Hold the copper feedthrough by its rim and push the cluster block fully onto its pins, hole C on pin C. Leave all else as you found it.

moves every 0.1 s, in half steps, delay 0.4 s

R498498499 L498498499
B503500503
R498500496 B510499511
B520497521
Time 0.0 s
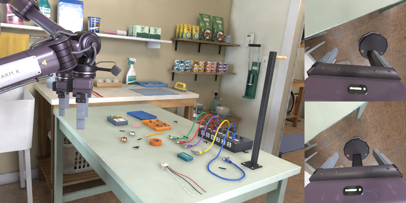C512 R456558429500600500516500401110e396534368 L416575513500600500516500401110e359471547

B530496531
B539496539
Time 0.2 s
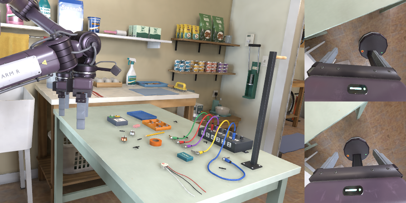C512 R456558430500600500517500401110e397534368 L415575513500600500517500401110e359471547

B545496545
B548495548
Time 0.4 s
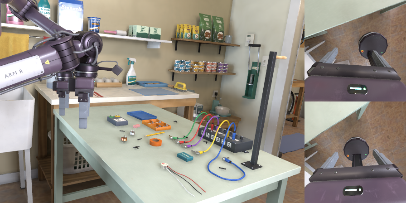C512 R459558432500600500520500402110e402534369 L416575515500600500520500402110e359472547

B549495550
B549495551
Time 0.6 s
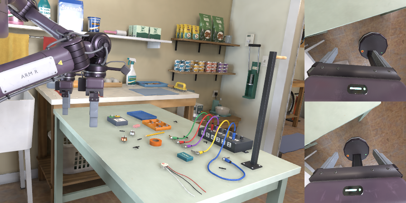C512 R466558438500600500526500403110e413534372 L419575518500600500526500403110e360472547

B545496548
B541496542
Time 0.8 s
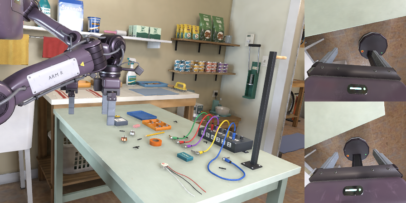C512 R476558447500600500533500405110e427534377 L423575523500600500533500406110e361472547

B534497534
B526497527
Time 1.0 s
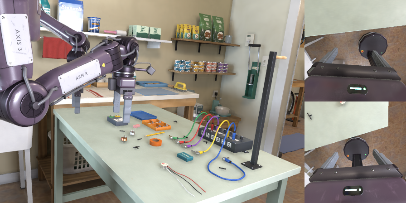C512 R484558457500600500540500408110e441534383 L425575528500600500540500408110e361471547

B516498517
hold
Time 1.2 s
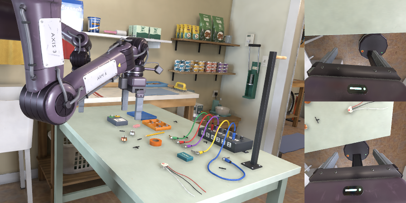C512 R491558465500600500546500411110e452534388 L426575533500600500546500411110e362471547

L494496494
hold
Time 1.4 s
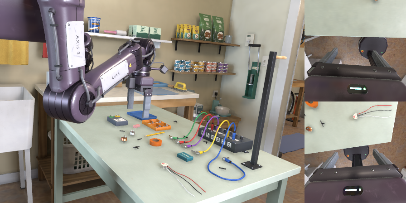C512 R495558472500600500550500413110e460534393 L428575536500600500550500414110e362470548

hold
hold
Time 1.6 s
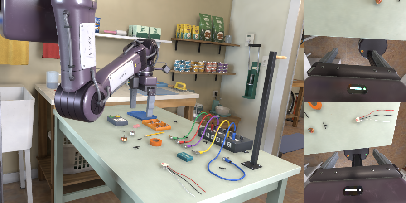C512 R496558473500600500551500414110e462534394 L428575537500600500551500414110e362470548

hold
hold
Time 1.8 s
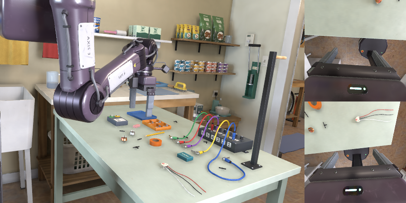C512 R494558472500600500551500414110e461534394 L427575536500600500551500414110e362470548

hold
hold
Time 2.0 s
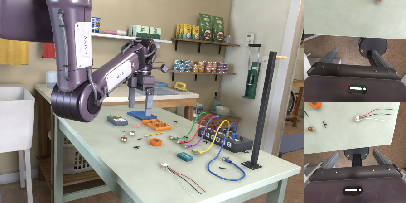C512 R495558472500600500551500414110e461534394 L427575536500600500551500414110e362471547

hold
R512530504507486488460 L515510497506498494460
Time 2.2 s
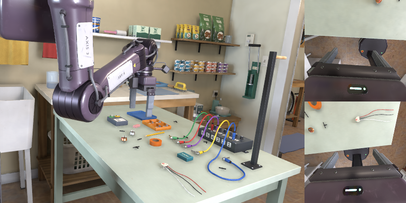C512 R495558473500600500551500414110e461534394 L428575537500600500551500414110e362471547

R528562513513472475460 L533522500512496485460
R534580516515462469460 L545528499515496479460
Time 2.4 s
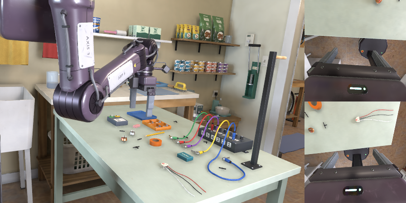C512 R495558473500600500551500414110e461534394 L427575536500600500551500414110e362471547

R540584517516454466500 L551532498518496476460
R543582515511448469500 L558532498519496474460
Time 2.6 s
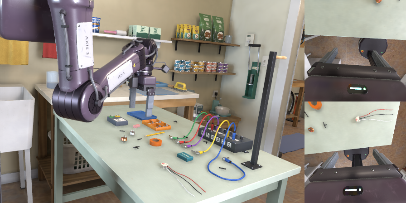C512 R496561473504600502555500416110e462534392 L428576536502600502552500414110e362473547

R542572513507444474460 L560530497520494473473
R541560512502442482463 L561526499522492471500
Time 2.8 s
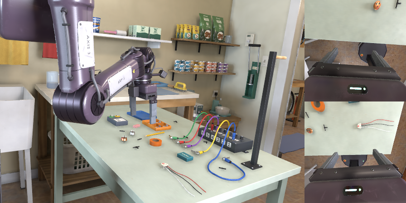C512 R500570475515599508566496425110e465534386 L433579537509599507553501415093e361476545

R540548507498440489500 L562520500521494470500
R537532502495438496500 L562514500521494470500
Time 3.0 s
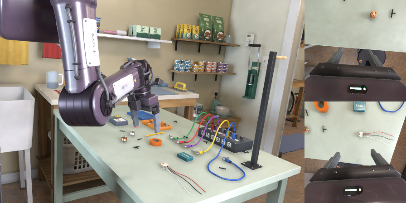C512 R505579477524596516578490439083e472532380 L440583537519597514555502416069e359482542

R532518498495440503500 L564510499520492473500
R532508494495440510500e494504547 L564512499520492473500
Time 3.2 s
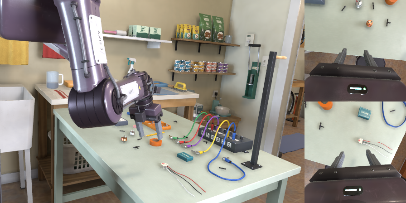C512 R509586479527594522589484457055e476531378 L447586537528593522557502418052e358488539

R530502490493440514500 L562514500520494473500
R528502491495442515500 L553520501517496475500
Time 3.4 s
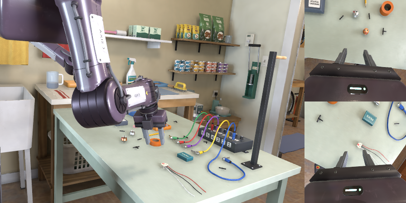C512 R514590480523594526596482480046e476531379 L454588537537588530559502420052e358493535

R524508494499442517500 L544526502513496480500
R520518494504444517500 L533530503510498486500
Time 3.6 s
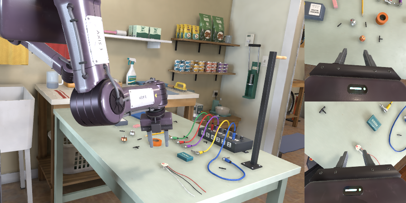C512 R517591479513595528599485503046e475532384 L461590537545581537562502422052e360501531

R516528495504452514500 L523530502506498491500
R511540495504468509500 L513528501
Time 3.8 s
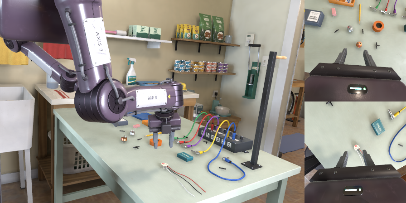C512 R521592478501596528596491526046e477531391 L467592537551575543564501423052e363508527

R506544498503480505500 L507522500502500499500
R501528497 L502512499502500499500
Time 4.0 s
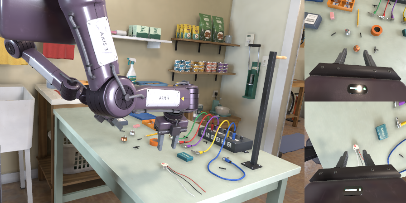C512 R523594478489595528588497546046e483529397 L471596538554570546565500424052e366513524

R500506496500498500500
hold
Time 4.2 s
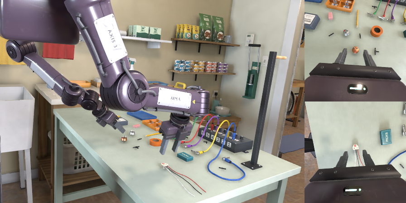C512 R525598478481594527582500558046e488526400 L473599538555569547565500424052e368515522

hold
hold
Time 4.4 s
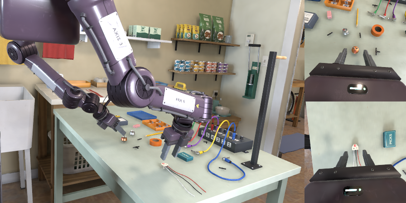C512 R525602478479594527579500561046e490525401 L474601538555568548565500424052e369516521

hold
hold
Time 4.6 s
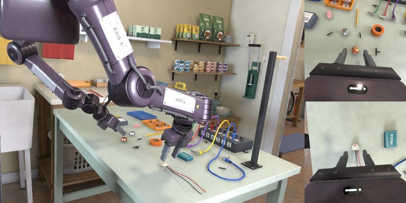C512 R525602478479594527579500562046e490525401 L473601538555568548565500424052e369516521

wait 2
R496508500 L503508501
R493520504 L509518506
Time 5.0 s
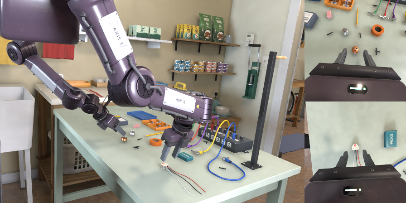C512 R525602478479594527579500561046e490525401 L473601539555568548565500424052e369516521

R493526507 L513524508
R493528507 L513526508500498500500
R493526504502498499500 L512524507
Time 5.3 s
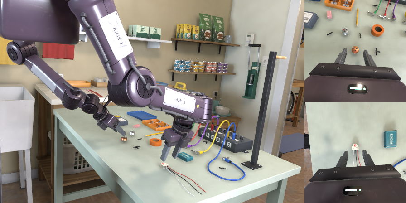C512 R525602478479594527579500561046e490525401 L473601539555568548565500424052e369517521

R497520502 L509520503e521510499
R496514500500500500500 L507514503
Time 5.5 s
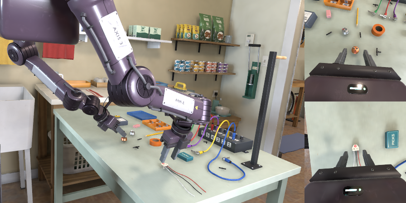C512 R524605479479594527579500561046e490525402 L475604540555568548565500424052e371518520

R496510500 L504508502
hold
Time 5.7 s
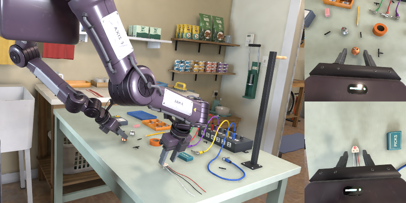C512 R523608480479594527579500562046e491524402 L476607541555568548566500425052e373520518

L500500500
R499498498
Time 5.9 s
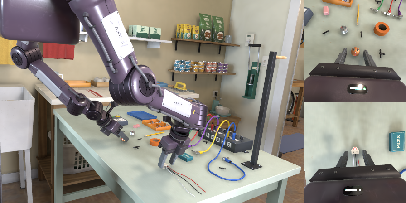C512 R523611480479594527578500562046e491524403 L477610542555568548566500425052e375521519

hold
R499498498500500500460 L499496498500500500460
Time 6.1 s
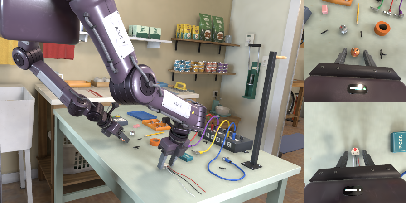C512 R523612481479594527579500562046e491524403 L478610542555568548566500425052e375521518

R499500498500500500460 L499498498500500500460
R499500498500500500460 L499498498500500500460
